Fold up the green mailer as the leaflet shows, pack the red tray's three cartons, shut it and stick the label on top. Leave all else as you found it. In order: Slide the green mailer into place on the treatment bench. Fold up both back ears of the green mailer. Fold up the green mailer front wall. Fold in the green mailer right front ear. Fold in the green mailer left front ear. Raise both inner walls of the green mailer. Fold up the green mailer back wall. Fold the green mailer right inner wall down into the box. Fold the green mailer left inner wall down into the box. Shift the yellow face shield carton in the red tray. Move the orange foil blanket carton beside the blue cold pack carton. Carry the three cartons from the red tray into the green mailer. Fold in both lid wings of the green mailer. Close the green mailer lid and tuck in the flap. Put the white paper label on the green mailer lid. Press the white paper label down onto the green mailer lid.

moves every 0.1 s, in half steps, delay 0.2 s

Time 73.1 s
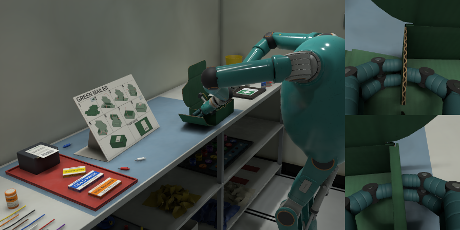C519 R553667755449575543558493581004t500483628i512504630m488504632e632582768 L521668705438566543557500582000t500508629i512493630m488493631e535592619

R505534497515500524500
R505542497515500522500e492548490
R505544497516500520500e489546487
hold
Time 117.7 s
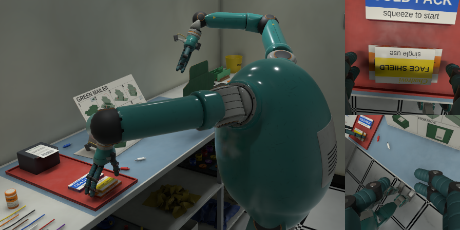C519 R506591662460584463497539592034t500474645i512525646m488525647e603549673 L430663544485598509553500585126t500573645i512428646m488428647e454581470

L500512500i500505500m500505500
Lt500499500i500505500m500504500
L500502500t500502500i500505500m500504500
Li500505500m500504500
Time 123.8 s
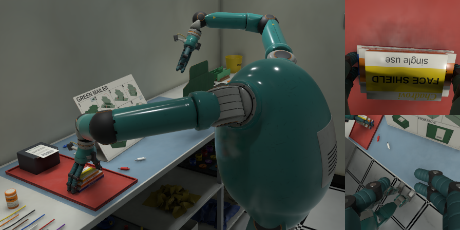C519 R506591662460584463497539592034t500474645i512525646m488525647e603549673 L411668557485598509553500585126t500578644i512432647m488428646e449588487

Lm500508501
Lm500508501
Lt500495502i500502500m500504501
Lt500491503i500505501m500506502
Lt500488505i500507502m500509503
Lt500489504i500507502m500511503
Li500508502m500513503
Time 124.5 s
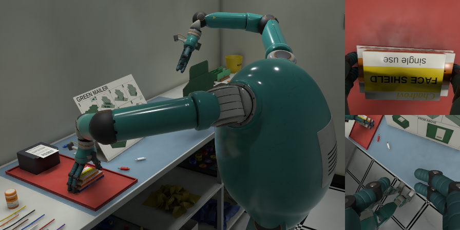C519 R506591662460584463497539592034t500474645i512525646m488525647e603550673 L411668557485598509553500585126t500575645i512431647m488431645e449588487

L500500500
L500492500i500508502
L500480500
L502462499
L505450495
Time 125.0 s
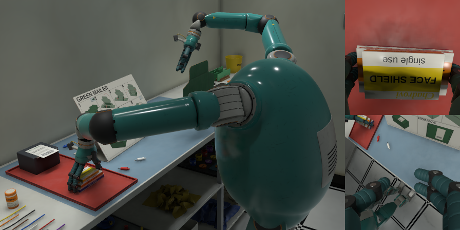C519 R505591662460584463497539592034t500474645i512525646m488525647e603550673 L411667557485598509553500585125t500575646i512432647m488432646e449588487

L513442491
L519440488
L527442490
L534448494498502500500
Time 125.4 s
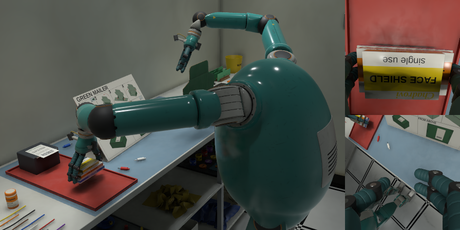C519 R506591662460584463497539592034t500474645i512525646m488525647e603549673 L413656556485598510553500585125t500575645i512432647m488433646e449583484

L544450498
L553454501500502500500
L564456501500504500500
L571460505500504498500
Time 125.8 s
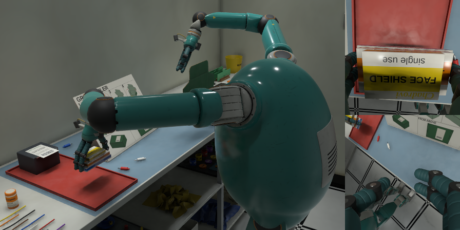C519 R505591662460584463497539592034t500474645i512525646m488525647e603549673 L422645555485598509554500584125t500575645i512432647m488433646e451576479

L579464507500504498500
L580470509500506500500e503478503
L552482505
hold
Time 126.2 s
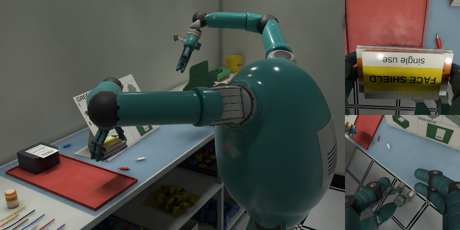C519 R505591662460584463497539592034t500474645i512525646m488525647e603549673 L438636557485598510557500582125t500575645i512432647m488433646e452572476

L500502498499500498500
hold
hold
B500499500
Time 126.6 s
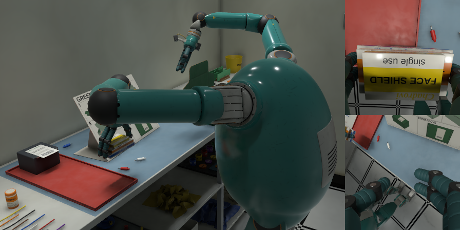C519 R505591662460584463497539592034t500474645i512525646m488525647e603549673 L442635557486598510557500582125t500575645i512432647m488433646e452570477

B500496500
B499494500
B499491500
B499489500
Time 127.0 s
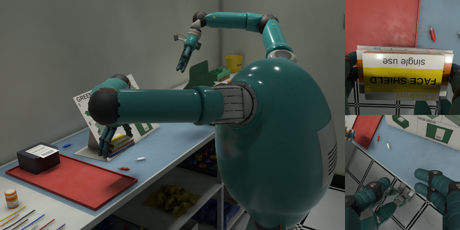C519 R506591662460584463497539592034t500474645i512525646m488525647e603549673 L442635558486598510557500582125t500575645i512432647m488433646e452570477

B499486501
B499484501
B499482501
Lt500491503i500508502 B498479500
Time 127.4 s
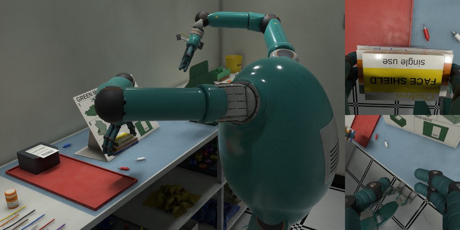C519 R509591666460584463497539592034t500474645i512525646m488525647e606549677 L446635561486598510557500582125t500575645i512432647m488433646e456570481

B498477500
B498475501
B498474501
B498472501
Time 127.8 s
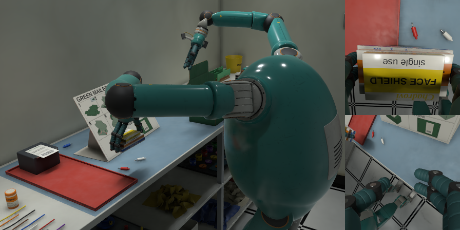C519 R515591674460584463497539592034t500474645i512525646m488525647e611549684 L452635569486598510557500582125t500575645i512433647m488433646e461570488

B498470501
B498468501
B497466501
B497465501
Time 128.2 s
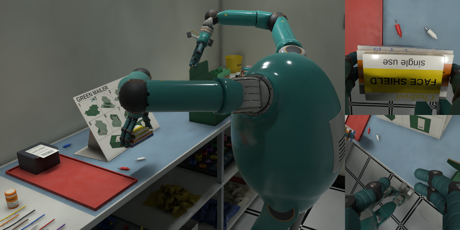C519 R523591683461584463496539592034t500474645i512525646m488525647e619549693 L460635578486598510557500582125t500575645i512433647m488433646e469570497

B497465501
B497463501
B497462501
B497461501
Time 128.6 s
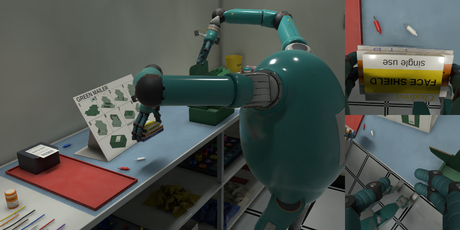C519 R532591695461584463496539592034t500474645i512525646m488525647e628549705 L470635590486598510557500582125t500575645i512433647m488433646e479570508

B497461502
B497461502
B497461501
B497460501
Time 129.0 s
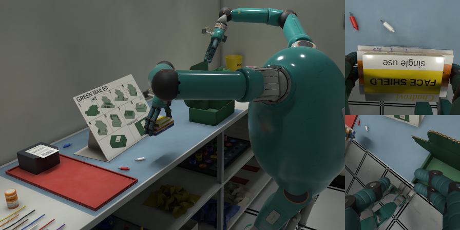C519 R543591708461584463495539592034t500474645i512525646m488525647e638549719 L481635603486598510556500583125t500575645i512433647m488433646e490570521

B497460501
B497461501
B497461501
B497461501
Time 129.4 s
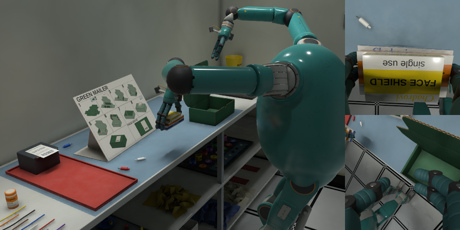C519 R553591722461584463495539592034t500474645i512525646m488525647e649549733 L491635616485598510556500583125t500575645i512433647m488433646e501570534

B497462501
B497463501
B497464502
B498465502
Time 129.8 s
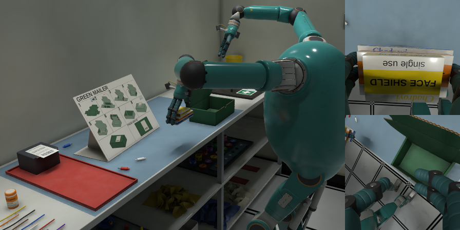C519 R563591735461584463495539592034t500474645i512525646m488525647e659549746 L502635629485598510556500583125t500575645i512433647m488433646e512570547

B498467501
B497469500
B497470501
B498471501
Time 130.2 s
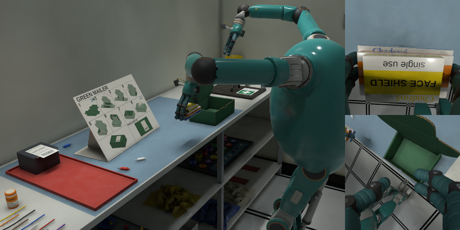C519 R572591747461584462495539592034t500474645i512525646m488525647e668549758 L511635640485598509556500583125t500575645i512433647m488433646e522570559

B498473501
B498475501
B498477501
B499479500
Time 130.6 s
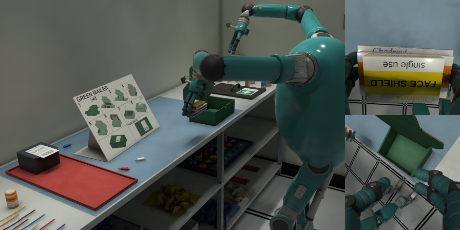C519 R579591756461584462494539592034t500474645i512525646m488525647e675549768 L519635650485598509555500583125t500575645i512433647m488433646e530570569

B499482500
B499484501
B499486501
B499489500
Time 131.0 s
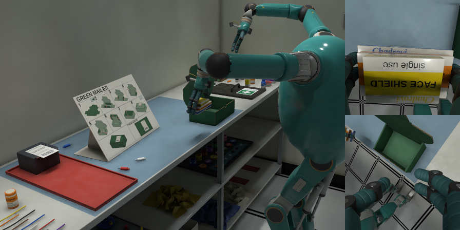C519 R585591763461584462494539592034t500474645i512525646m488525647e681549776 L524635657485598509555500583125t500575645i512433647m488433646e536570576

B499492500
B499494500
B500496500
hold
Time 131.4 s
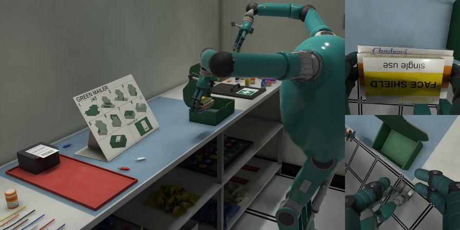C519 R587591767461584462494539592034t500474645i512525646m488525647e684549780 L527635660485598509555500583125t500575645i512433647m488433646e539570580

hold
hold
hold
hold
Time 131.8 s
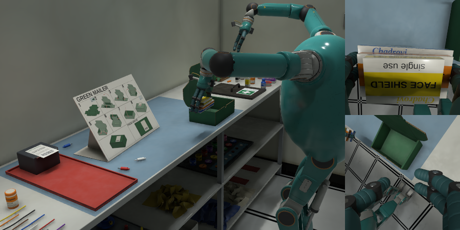C519 R588591767461584462494539592034t500474645i512525646m488525647e684549781 L527635660485598509555500583125t500575645i512433647m488433646e540570581

hold
hold
R498500500495504497500 L502500507
R492502500471530485500 L516500543
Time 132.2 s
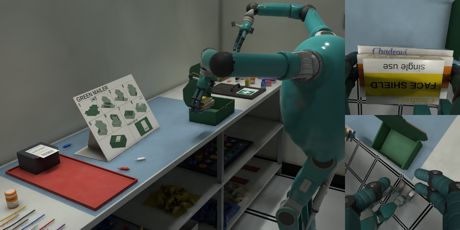C519 R588591767461584462494539592034t500474645i512525646m488525647e684549781 L527635660485598509555500583125t500575645i512433647m488433646e540570581

R484506500444556470500 L529500583
R479510501431568461500 L535502601
R478510499429568460500 L534504597
R477508494433566463500e493508502 L533504591
